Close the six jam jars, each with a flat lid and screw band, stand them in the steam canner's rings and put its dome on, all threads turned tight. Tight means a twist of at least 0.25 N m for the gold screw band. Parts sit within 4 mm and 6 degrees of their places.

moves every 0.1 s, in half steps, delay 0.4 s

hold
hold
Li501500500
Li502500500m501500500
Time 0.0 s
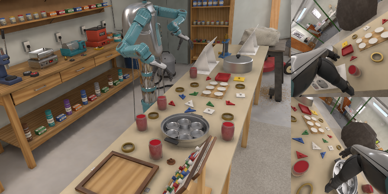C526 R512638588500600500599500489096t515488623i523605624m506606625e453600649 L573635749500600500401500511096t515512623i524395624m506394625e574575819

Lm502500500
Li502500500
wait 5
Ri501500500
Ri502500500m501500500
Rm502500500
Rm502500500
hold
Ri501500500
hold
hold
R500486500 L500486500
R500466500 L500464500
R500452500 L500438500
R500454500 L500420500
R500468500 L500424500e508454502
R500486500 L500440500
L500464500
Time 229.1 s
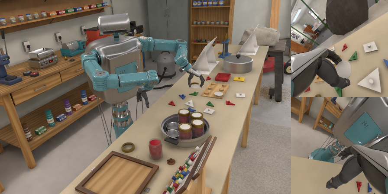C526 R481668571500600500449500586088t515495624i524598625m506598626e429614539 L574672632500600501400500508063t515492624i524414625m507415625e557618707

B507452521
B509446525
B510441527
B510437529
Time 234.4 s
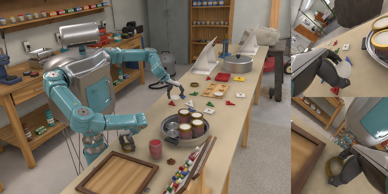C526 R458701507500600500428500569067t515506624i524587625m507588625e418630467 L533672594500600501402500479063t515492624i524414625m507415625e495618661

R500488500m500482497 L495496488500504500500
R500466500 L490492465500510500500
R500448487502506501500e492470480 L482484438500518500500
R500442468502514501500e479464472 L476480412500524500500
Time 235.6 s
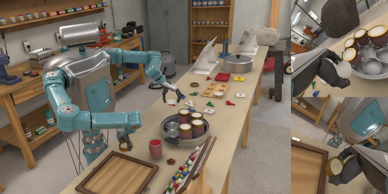C526 R458684487500600501450499587065t515506625i524587625m506587625e408621457 L524664563500600501400500509063t515492624i524414625m507415625e502619641

R500470416500536500500 L468504391498530499500e489498417
R499478437498526499500 L468510391498530499500e483498417
R500488462498516499500 L468514391498530499500e476502417
R501494484 L468518391498530499500e472506417
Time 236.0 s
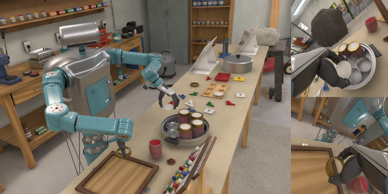C526 R457676465500600501480499598065t515506625i524587625m506587625e399616453 L517661540500600501405499531063t515492624i524414625m507415625e503617623

L467518393498530499500e467506418
L470516396498530499500e460504420
L474514412498524499500e461502433
L481510435498518499500
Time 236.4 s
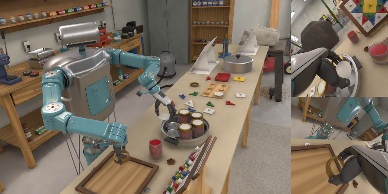C526 R457672454500600501498499600065t515506625i524587625m506587625e397614452 L510663517500600501414499551063t515492624i524414625m507415625e499617605

L489508461498512499500
L497504482
hold
hold
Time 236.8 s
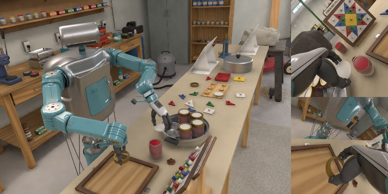C526 R457672453500600500498500600065t515506625i524587625m506587625e397614452 L504666497500600501425499567063t515492624i524414625m507415625e492618588

hold
hold
L490510491
L481520481
L474526475
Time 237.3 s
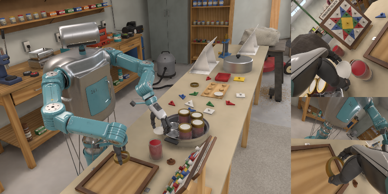C526 R457672453500600500497500600065t515506625i524587625m506587625e397614452 L503667494500600500428500569063t515492624i524414625m507415625e489618584

L475526473
L478526478
L482524484
L490520491
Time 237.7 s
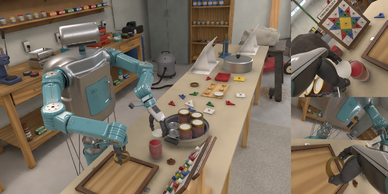C526 R457672453500600500497500600065t515506625i524587625m506587625e397614452 L501670491500600500428500569063t515492624i524414625m507415625e487619582

L496516494
L499516497
L500514500
L500508500
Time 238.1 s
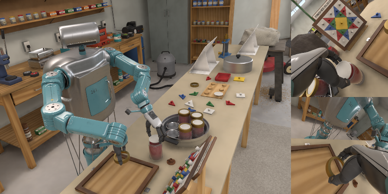C526 R457672453500600500497500600065t515506625i524587625m506587625e397614452 L496675487500600500428500569063t515492624i524414625m507415625e482622578

hold
hold
Rt502536493m501483497 L500500500t501498500
Lt500499500m500501500
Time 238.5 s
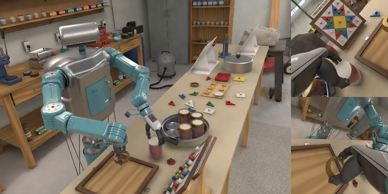C526 R457672453500600500497500600065t515506625i524587625m506587625e397614452 L496678486500600500428500569063t515492624i524414625m507415625e481624577

R500502500 Lt500501500i500499500m500499500
Lt500502500i500498500m500498500
Lt500502500i500497500m500497500
Lt500503500i500497500m500497500
Lt500506500i500495500m500494500
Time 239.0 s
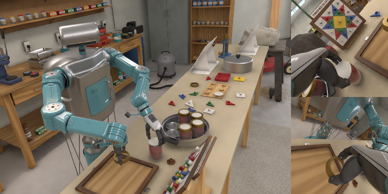C526 R457672453500600500497500600066t515506624i524586625m507587625e397614452 L496678486500600500428500569063t515492624i524414625m507415625e481624577

Lt500505500
Li500497500
hold
R503498503 L500496500
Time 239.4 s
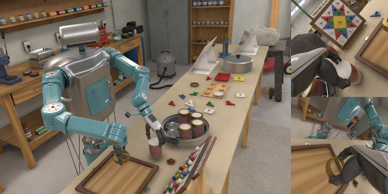C526 R457672453500600500497500600066t515506624i524586625m507587625e397614452 L496678486500600500428500569067t515494624i524412626m507412625e481624577

R519496512500506500500 L500476500
R541494524500514500500 L503456505
R566490538500522500500 L510454528499500502500e535476530
R583488550500526500500 L515464557e551482556
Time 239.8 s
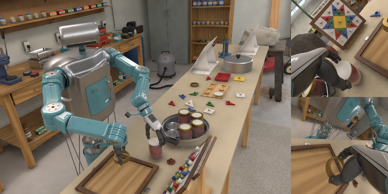C526 R457672453500600500497500600066t515506624i524586625m507587625e397614452 L496678486500600500428500569076t515499624i524408626m507408625e481624577

R593486557500528500500 L525482586e562496583
R596486556500530500500 L530496604e561506599
R596486556500532500500t504537494m499483497 L531506613e554508607
R594486555498532499500 L531506615e544506611
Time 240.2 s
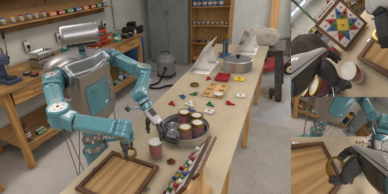C526 R467671459500600501509499600066t515506624i524586625m507587625e401614453 L497670490500600500428500569076t515499624i524408626m507407625e484620579

R590486554498530499500 L531508615e534504612
R583488550500526500500 L533508613e525502613
R568490538500520500500 L533508613e516498614
R546494527499516497500 L531508613
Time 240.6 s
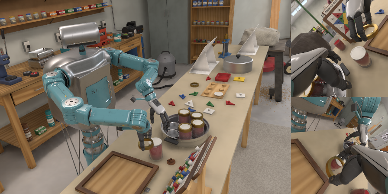C526 R490668473499600500533500594066t515506624i524586625m506587625e417613462 L504669514500600499428501569076t515499624i524408626m507407625e499621605

R523496514 L531506613
R507500504 L529506612
R502500501500500500500 L530506608
R500500500 L528506601e477484598
